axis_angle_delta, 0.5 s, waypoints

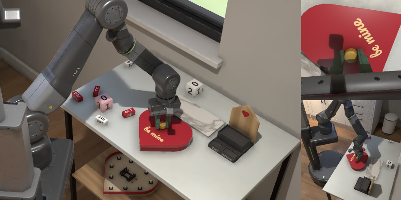R 291 -443 60, 0 0 -100, -29 96 0, 27. Base. Camera -1076 -381 1360, 76 -1 -65, 4 -100 6

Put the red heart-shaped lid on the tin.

position: 0.0 0.0 -0.8; rotation: 0.03 -0.21 -0.98 0.2; gripper: 0.0
base: 0.0 0.0 0.0
